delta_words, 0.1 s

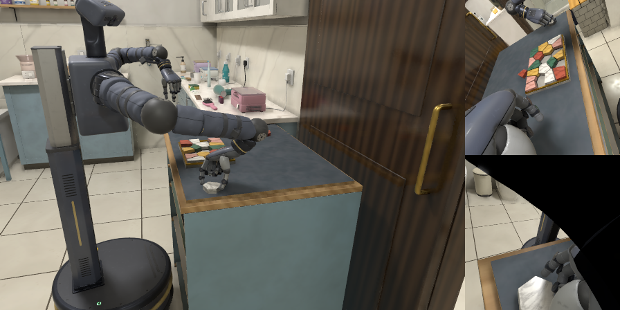R -61 460 941, -21 91 -35, -87 -1 50, 37, tips 15 11 124, 15 82 125, 7 43 74, -10 40 66, -22 39 59. L -296 310 1557, 0 100 0, -61 0 79, 40, tips 15 -9 125, 15 -85 126, 7 -44 74, -10 -41 66, -21 -39 60. Base. Camera 1334, 0 36 93, 100 -1 0

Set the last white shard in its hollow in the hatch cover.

R down 5 tipaway 0 close 5t500504500i500495500m500500499r500500500l500500500 L open 1t500501500i500500500m500500500r500500500l500500500 B500500500
